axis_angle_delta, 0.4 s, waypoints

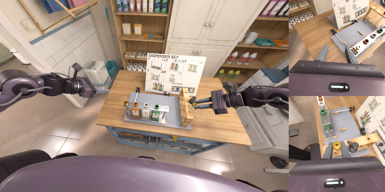R 442 -230 1078, 15 75 -65, 98 -20 0, 23. L 453 275 1124, 58 -50 -64, -65 -76 0, 50. Base. Camera 128 9 1511, 61 8 -79, 13 -99 0

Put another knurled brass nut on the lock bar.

right position: -5.7 9.7 0.1; rotation: 0.09 0.04 -0.99 5.7; gripper: 0.0
left position: 0.0 0.0 0.0
base: 0.0 0.0 0.0
